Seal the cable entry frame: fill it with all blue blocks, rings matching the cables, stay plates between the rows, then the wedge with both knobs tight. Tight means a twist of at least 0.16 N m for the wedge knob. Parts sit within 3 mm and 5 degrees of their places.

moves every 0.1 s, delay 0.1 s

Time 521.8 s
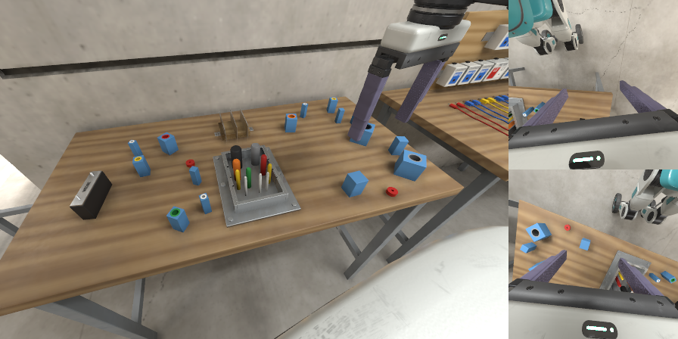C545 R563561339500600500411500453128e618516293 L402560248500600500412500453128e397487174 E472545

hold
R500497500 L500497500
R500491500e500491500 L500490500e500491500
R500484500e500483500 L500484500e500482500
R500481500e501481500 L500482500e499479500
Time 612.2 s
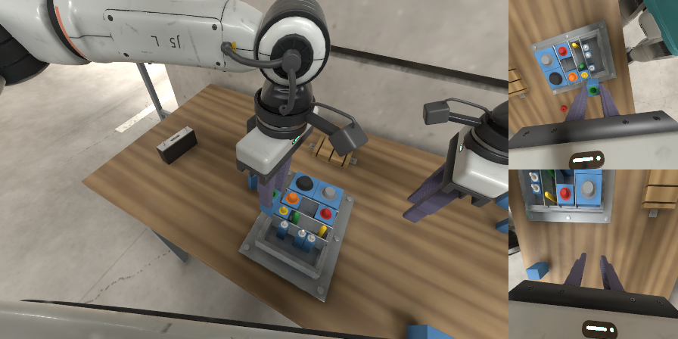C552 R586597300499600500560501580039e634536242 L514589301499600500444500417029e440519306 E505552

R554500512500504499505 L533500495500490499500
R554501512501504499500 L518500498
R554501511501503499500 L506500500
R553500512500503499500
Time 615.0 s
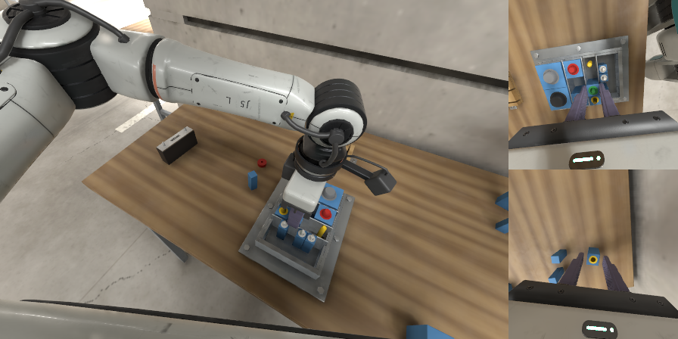C552 R665611317500600500575500566047e632540249 L523607299500600500452500413029e450527307 E505552

hold
L500501500500500500510
L500501500500500500504
L500492500
L500476500
L493471509500502500500
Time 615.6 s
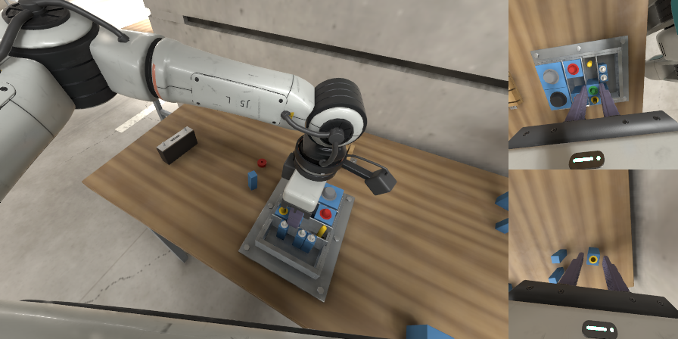C552 R665611316500600500575500566047e632540249 L523604299500600500452500413033e449525307 E505552

L480480526500507500500
L470491538500510500503
R499500501 L467497542500510500500
L467502542500510500504
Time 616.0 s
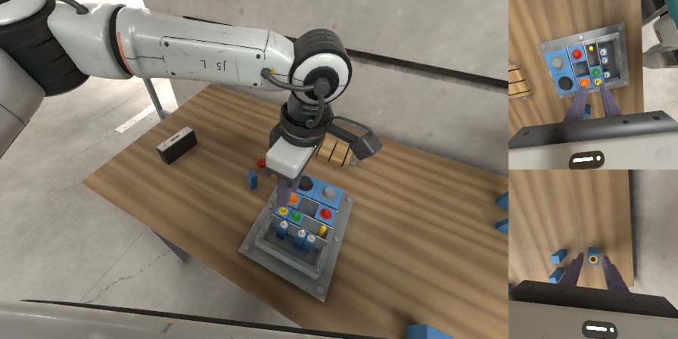C552 R665611317500600500575500566047e632540249 L514597311500600500442500418033e437524307 E505552

L467506542500511500500
L472513536500510501500
L481519526500508501500
L490518514500506500500
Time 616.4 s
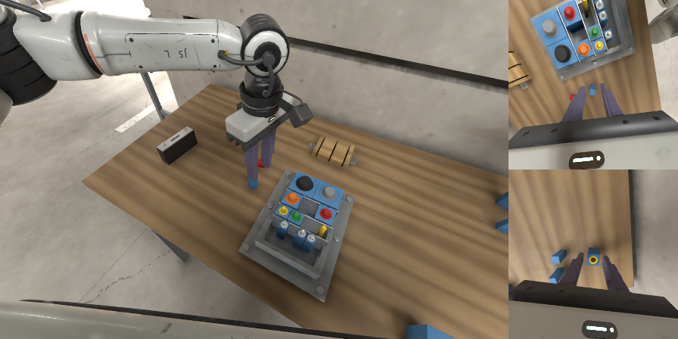C552 R665611317500600500575499566047e632540249 L502599326500600500432500427037e429527307 E505552

L496509506
hold
L500500499
L500500499
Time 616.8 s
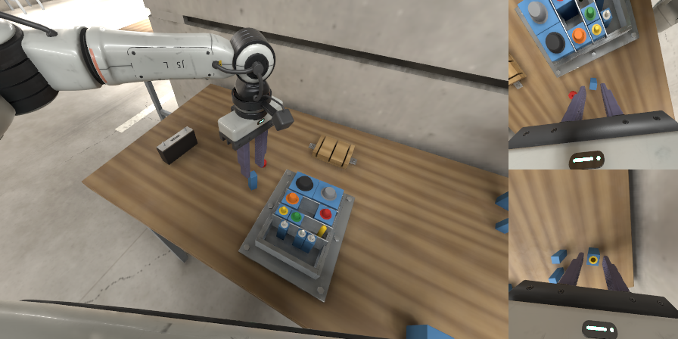C552 R665611317500600500575500566047e632540249 L499604330500600500428500430037e428530307 E505552

L500501500501503500500
L500502501501507500500
L500504500500511500500
L500505500500514500500
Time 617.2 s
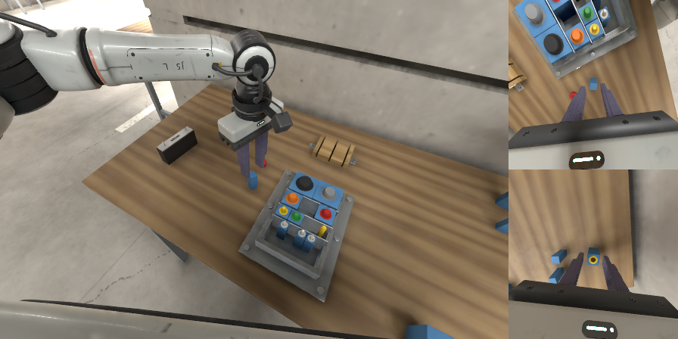C552 R665611317500600500575500566047e632540249 L499605330500600501423500436037e428530307 E505552

L500505501500513500500
L500504501500511500500
L500507501500507500500
L500513500500503500500
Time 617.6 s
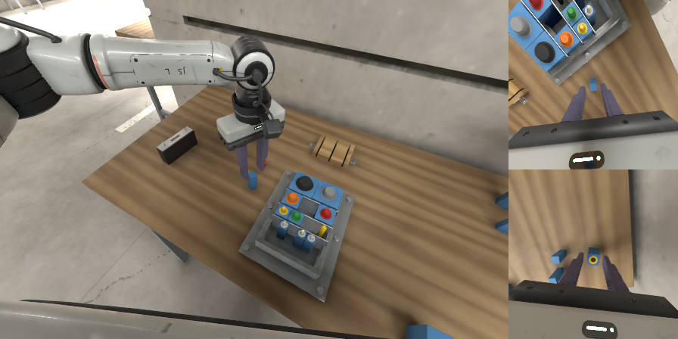C552 R665611317500600500575500566047e632540249 L499607330500600500414500449037e428531307 E505552

L500514500
hold
L500501500
L500500500500500500479
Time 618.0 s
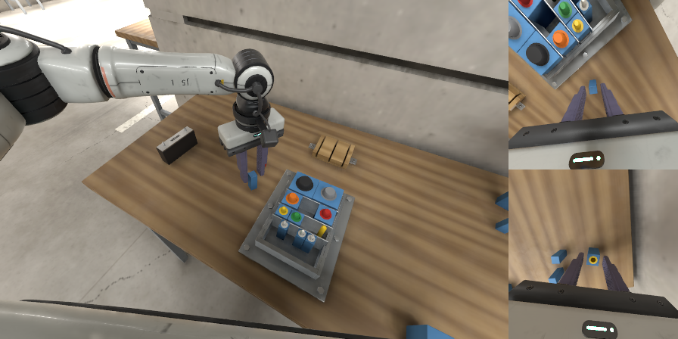C552 R665611317500600500575500566047e632540249 L499611330500600500412500452037e428534308 E505552

L500500500
hold
hold
hold
hold
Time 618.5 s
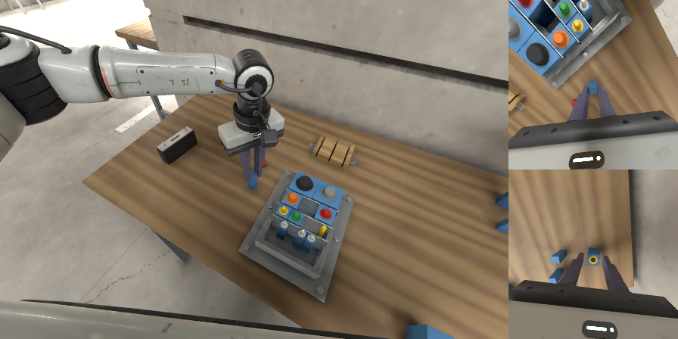C552 R665611317500600500575500566047e632540249 L499611330500600500412500452019e428534308 E505552

L500497500500499500491
L501482498500495500491
L503465494500489500491e499478498
L506459484500486500500
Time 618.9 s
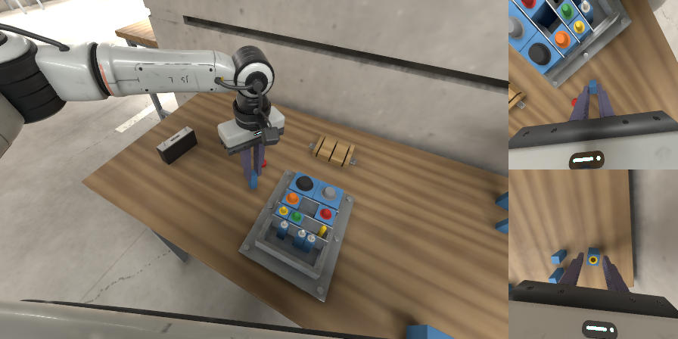C552 R665611317500600500575500566047e632540249 L499606330500600500415500447018e428529307 E505552

L510462473500484500500
L514471465500483500500
L515480459499483501500
L517489456499483500500
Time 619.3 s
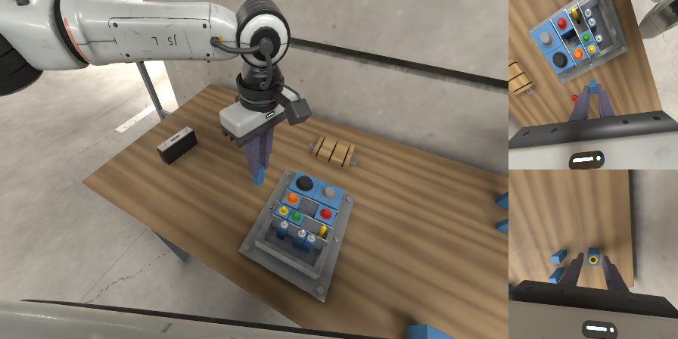C552 R665611317500600500575500566047e632540249 L503592320500600501428501430018e429522306 E505552

L517494456499483500500
L514497462499486500500
L512499470500489500500
L507500484
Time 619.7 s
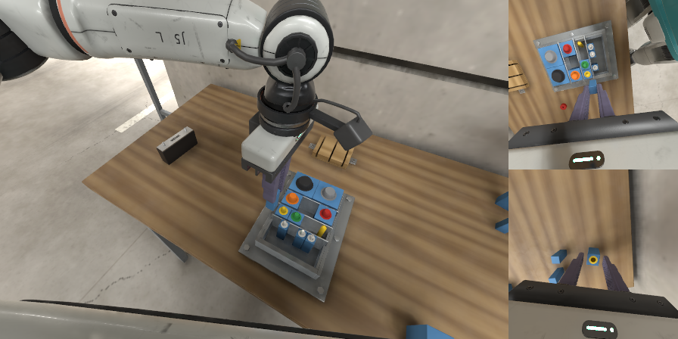C552 R665611317500600500575500566047e632540249 L511589300499600501448500414018e437517306 E505552

L502500495499498500500
hold
hold
L500507500
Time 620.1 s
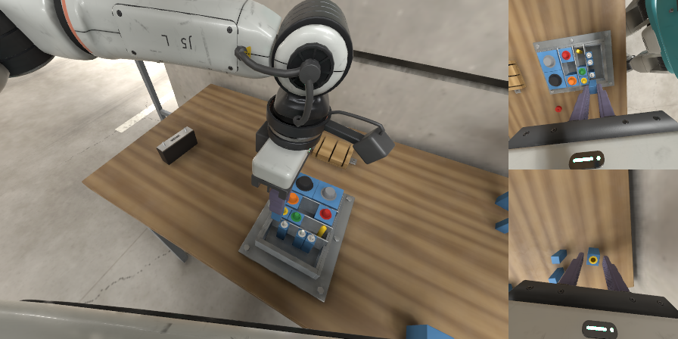C552 R665611317500600500575500566047e632540249 L512589297499600500452500413018e438517306 E505552

L500513500
L500516501
L500517501
L500521500
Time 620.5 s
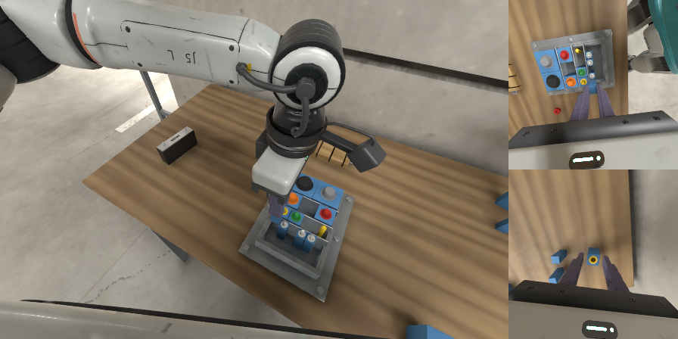C552 R665611317500600500575500566047e632540249 L512593297499600500452499413018e438520307 E505552

L500525500501500499500e500509502
L500526500e502508501
L500523500e501511502
L500513500e502508501
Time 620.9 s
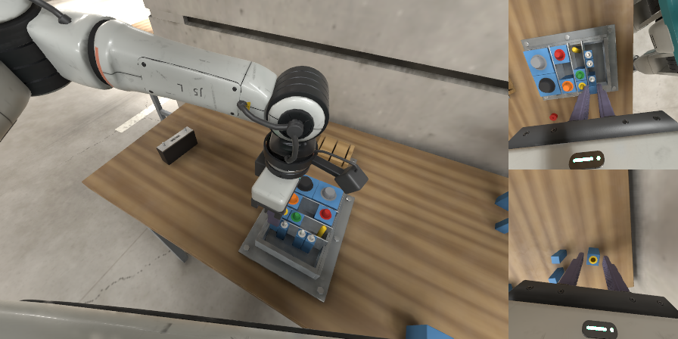C552 R665611317500600500575500566047e632539249 L512605297500600501451501413018e439525308 E505552

L500504500
hold
hold
R500500500500500500479 L500501500499500501510
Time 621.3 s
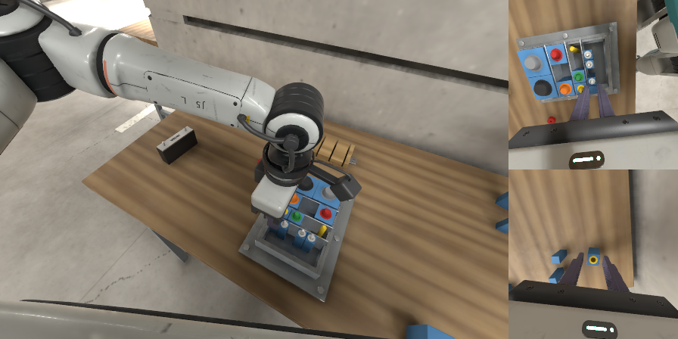C552 R665611317500600500575500566047e632540249 L512607297500600501452501413018e439525308 E505552

L500501500499500501504
hold
hold
hold
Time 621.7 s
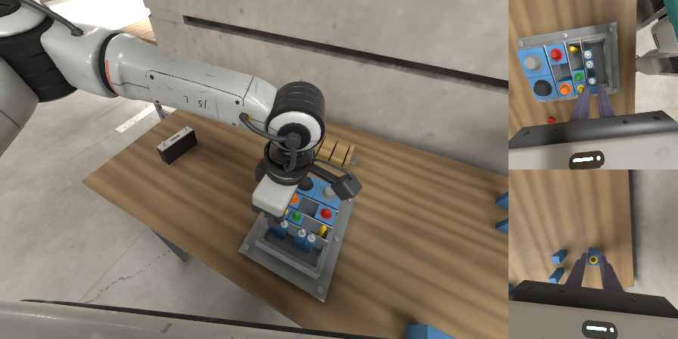C552 R665611317500600500575499566029e632540249 L512607297499600500452500413025e439525308 E505552

hold
R499497500500500500490 L500498501500500500500
R491482499500499500490 L500485501
R481467497500497500490 L498472502
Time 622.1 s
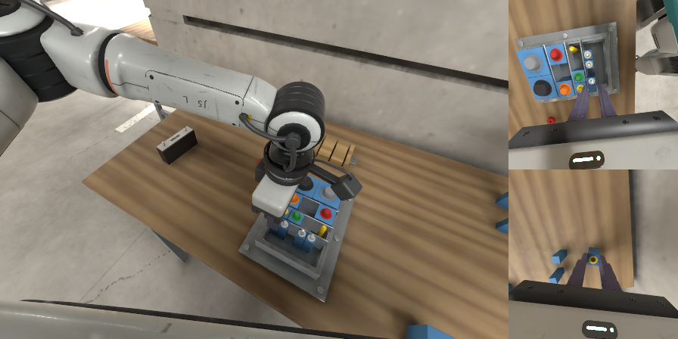C552 R664610316500600500575500566029e632539247 L512606297499600500452500413022e438524307 E505551

R467466493500496500500 L484475513
R456473491500497500500 L468487526
R449481491499497501500 L460495532
R446485490499496501500 L459498533
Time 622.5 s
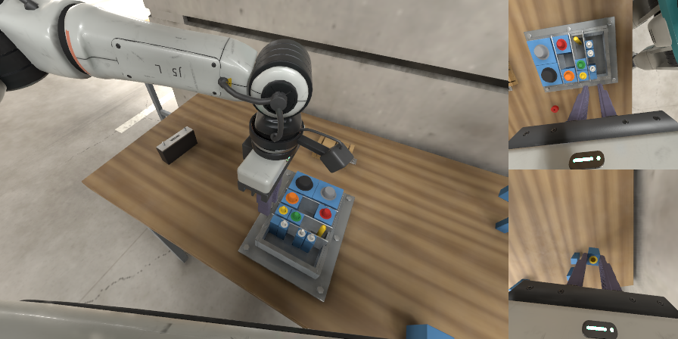C552 R649596314502600501572498570029e635536239 L503597305500600500452500412022e426522306 E505552

R446489489499496501500 L460499533
R446491489499496501500e501497492 L459499533
R445493490499496502500e500495498 L459500534
R445494490499496502500 L459501534
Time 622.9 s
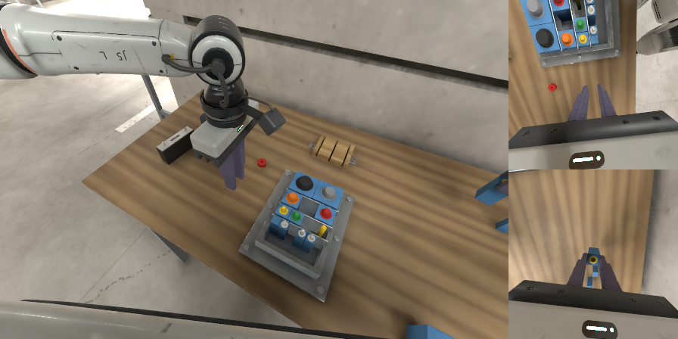C552 R626592309502600501567499574029e636535235 L485597319500600500452500413022e410524302 E505552

R445496490500496501500 L459501534
R444496490500496501500 L459501533
R445497490499496501500 L459501533
R445498490499496501500 L461502533e485501491
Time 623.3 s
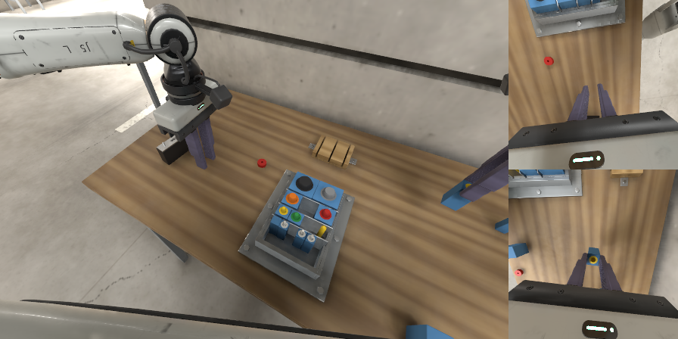C552 R605590305501600501563499577029e635535237 L469597332500600500451500413022e402526298 E505552

R445498490499496501500 L467504528
R445498490500496501500e490494527 L474504521
R445499490500496501500e488491529 L485503512
R446499489500496501500e485494532
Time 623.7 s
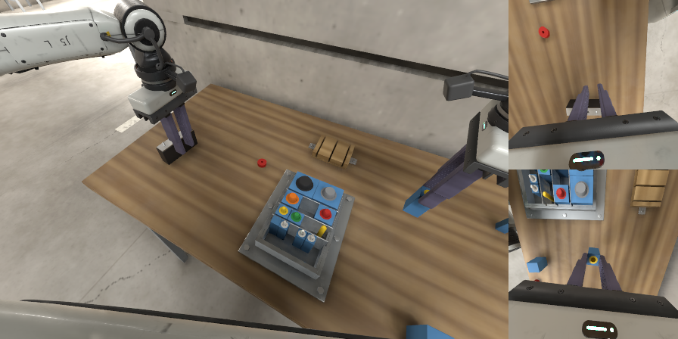C552 R578589300501600501558499582029e631532251 L453599345500600500452500412022e397527295 E505552

R446499489499496501500e480496537
R445500490499496501500e477496539
R445500490500496501500e471495540
R447500490500496500500e468493539
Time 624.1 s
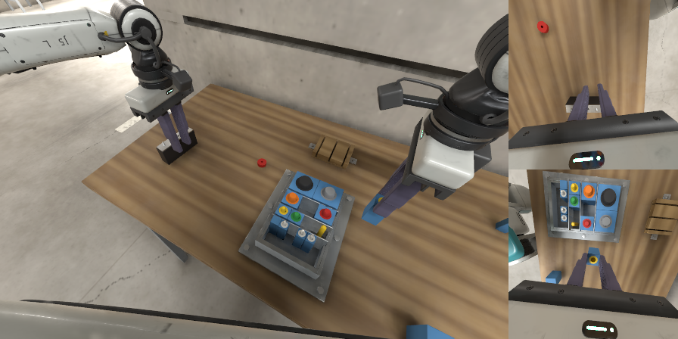C552 R557589296501600500553500585029e624530263 L453598345500600500451500413022e397527295 E505552

R455500491500497501500
R464500493500498501500
R480500496
hold
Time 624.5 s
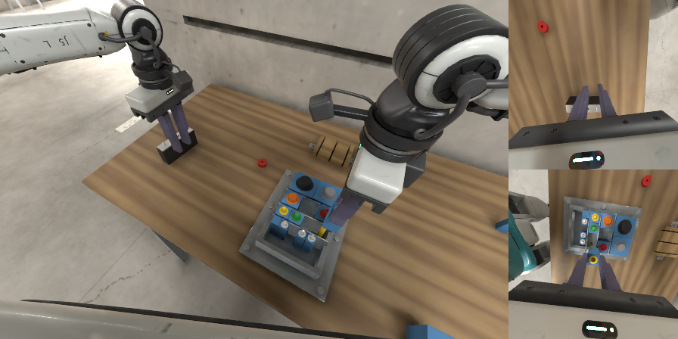C552 R536589292501600500549500587029e609528279 L453599345499600500452500413022e397527295 E505552

hold
hold
R500506501500499500500
R500513501
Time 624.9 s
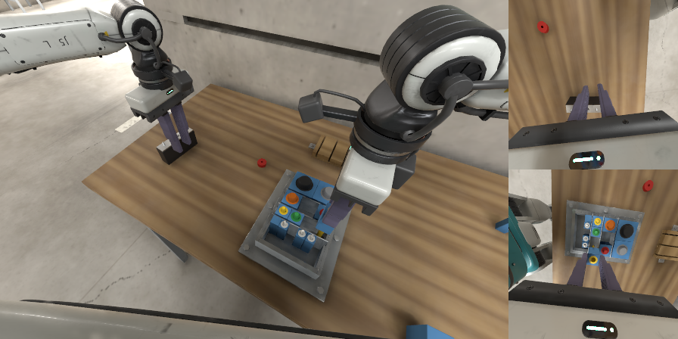C552 R536589292500600500549500587029e609528279 L453599345500600500452500413022e397527295 E505552

R500516500
R500516500
R500521500
R500525501
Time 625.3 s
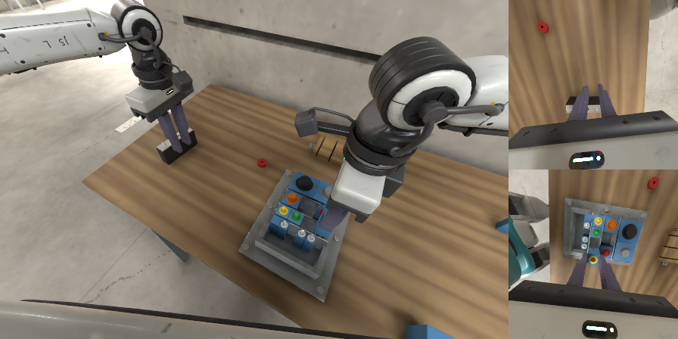C552 R536596292500600500549500587029e610533279 L453599345500600500452500413022e397527295 E505552

R500526501
R499523501
R499514501
hold
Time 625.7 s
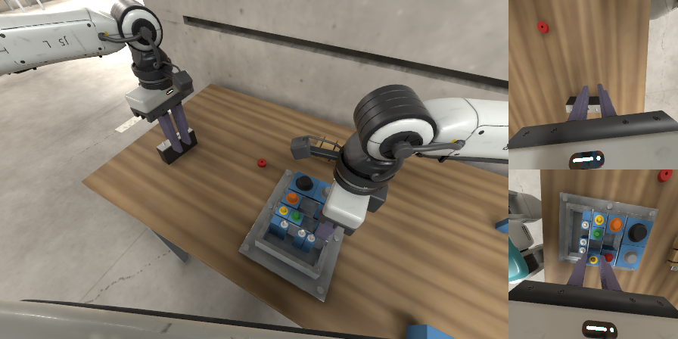C552 R536607292500600500549500587029e610538279 L453599345500600500452500413022e397527295 E505552

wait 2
R499501501500500500510
R499501501500500500504
R503494501
R508482502
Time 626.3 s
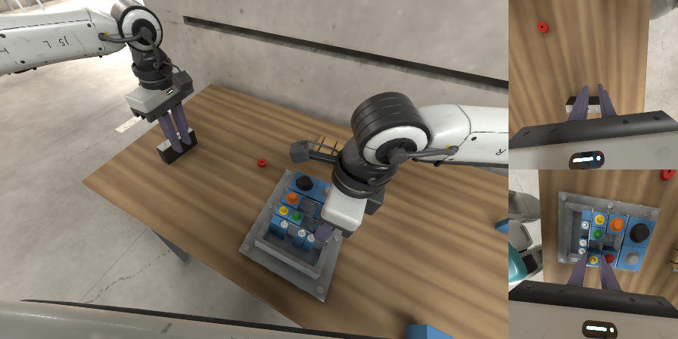C552 R536606292500600500549500587029e610537279 L453599345500600500452500413022e397527295 E505551

R523478502 L500500500
R541485503500501499500e531490469
R551494503
R554498503500501500500
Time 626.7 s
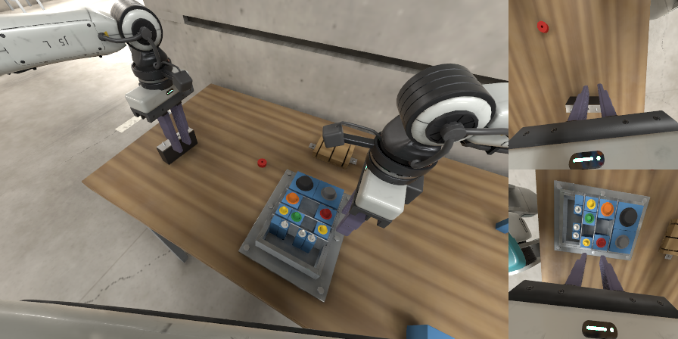C552 R548600293500600500549500587033e618534272 L453599345500600500452500413022e397527295 E505552

R554499504
R554499504
R553499504500501499503
R553500503
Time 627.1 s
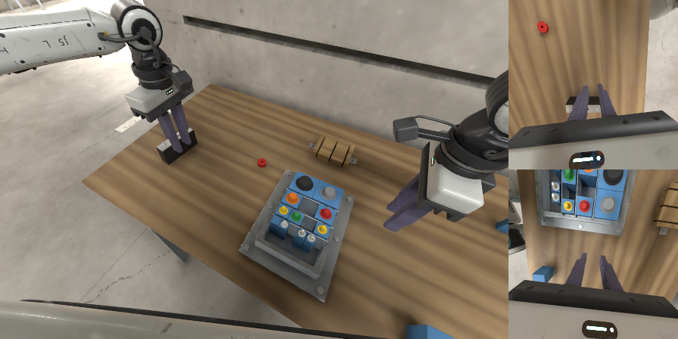C552 R572599295500600500550500587033e631535251 L453598345500600500452500413022e397527295 E505552

R554500503
R554500504500501499500
R553500504
R553500504
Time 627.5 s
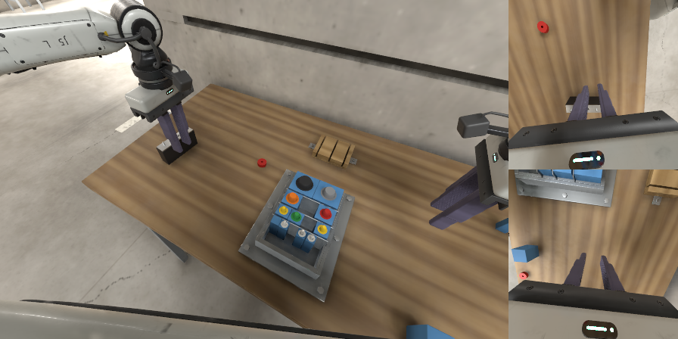C552 R598599297500600500551500586036e636536232 L453599345500600500452500413022e397527295 E505552

R554501504500501500500
R554501504
R553501504
R553502504
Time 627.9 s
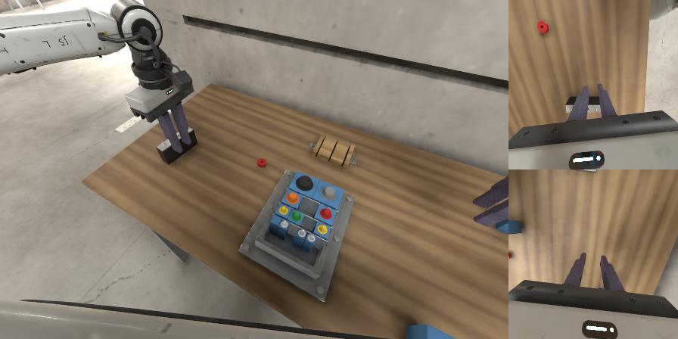C552 R622599298499600500552501585036e637537225 L453599345500600500452500413022e397527295 E505552

R553504504500501499500
R553505504
R547507504
R538510503
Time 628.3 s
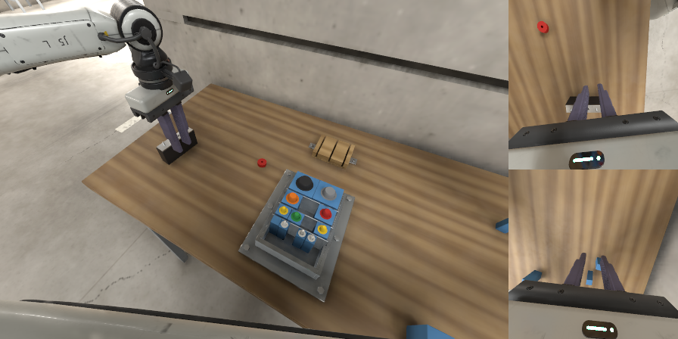C552 R644602300499600500553501585036e637537225 L453598345500600500452500413022e397527295 E505552

R525509502
R511504501501501499500
hold
hold
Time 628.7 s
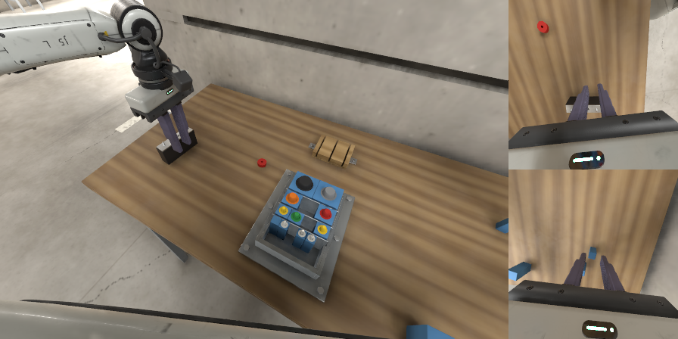C552 R651604300500600500554500584036e637538226 L453599345500600500452500413022e397527295 E505552

hold
R500504500500504500500
R500508500500508500500
R500510499500508500500
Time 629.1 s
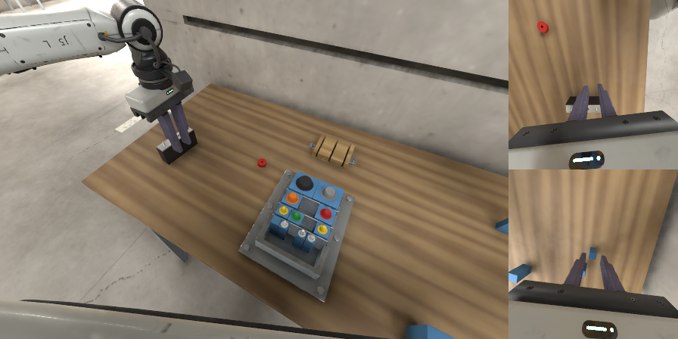C552 R651606300500600500559500581036e637538226 L453599345500600500452500413022e397527295 E505552

R499510499500506500500
R499511500
R500511500
R500507500
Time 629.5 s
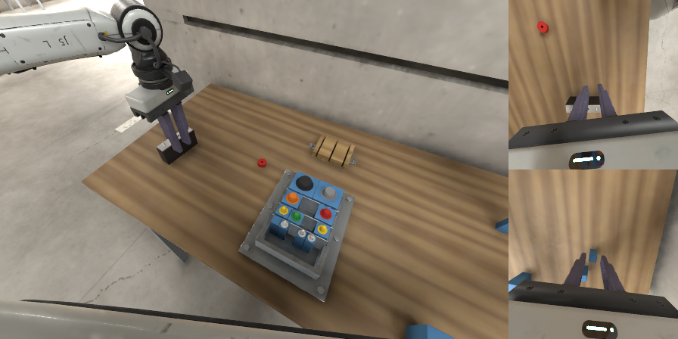C552 R651610300500600500563500578036e637538226 L453599345500600500452500413022e397527295 E505552

hold
R500500500
R500500500500500500480
hold
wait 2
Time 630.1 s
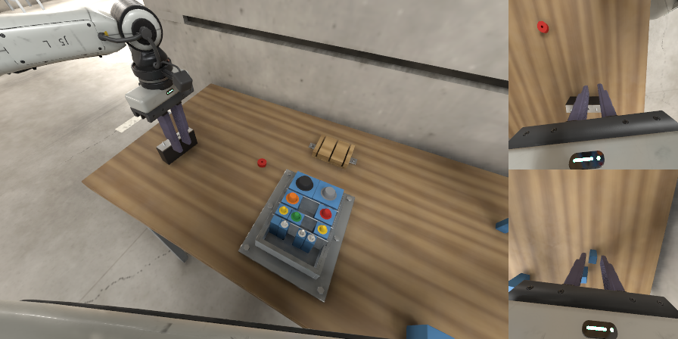C552 R651611300500600500563500578032e637539226 L453599345500600500452500413022e397527295 E505552

hold
hold
R499497500500500500491
R492482499500500500491
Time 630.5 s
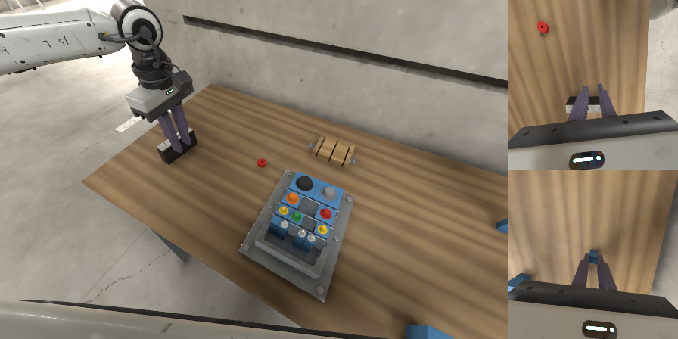C552 R650611300500600500563500578018e637538226 L453599345500600500452500413022e397527295 E505552

R482467498500499500491
R467465496500498499500
R456472494499498500500
R450480493499498501500
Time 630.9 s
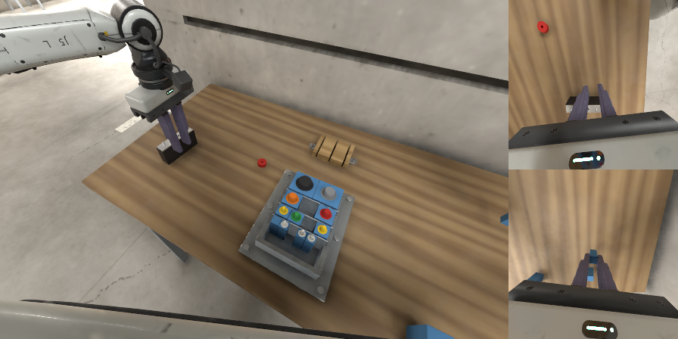C552 R638597298501600500561499579018e637537223 L453599345500600500452500413022e397527295 E505552

R448486493499498501500
R446489493499498501500
R445491494500497501500
R445493493
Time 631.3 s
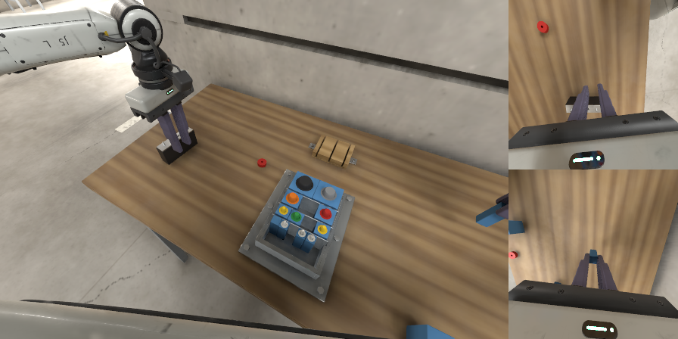C552 R617592296501600500559499581018e637537224 L453599345500600500452500413022e397527295 E505552

R445495494500498501500
R445496494499498501500e497497523 Le500501500
R445496493499497501500
R445496493
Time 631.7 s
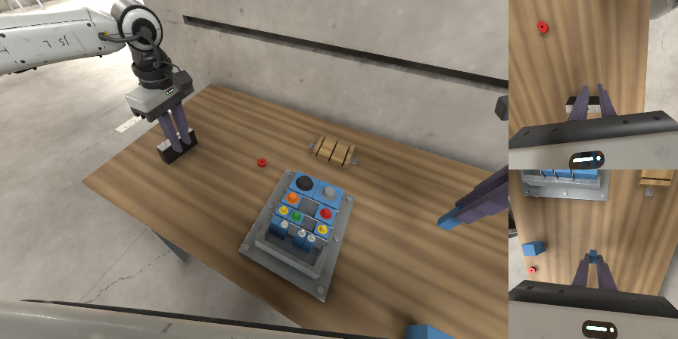C552 R591589292501600500555499583018e636536234 L453598345499600500452500413022e397527295 E505552

R445498493500498501500
R445499493500498501500
R446499493500498501500
R446499494500498501500e478492545
